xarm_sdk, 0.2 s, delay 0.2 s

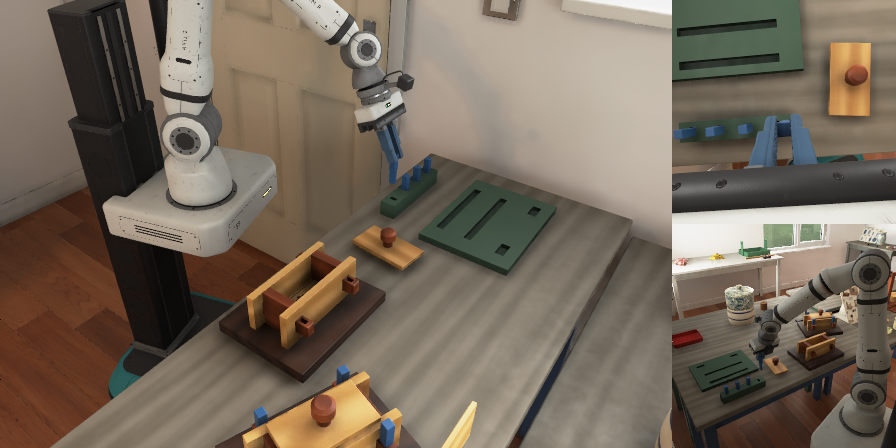R 497 84 156, 40 -12 -91, -29 -96 0, 13. Base. Camera 739 -939 723, -28 76 -58, 94 34 0
arm.set_servo_cartesian([497.4, 84.1, 155.5, -180.0, -24.8, -16.8])
arm.set_gripper_position(99)
base.move(0.0, 0.0, 0.0)

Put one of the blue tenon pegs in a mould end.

arm.set_servo_cartesian([491.4, -1.8, 199.7, -180.1, -24.8, -16.8])
arm.set_gripper_position(0)
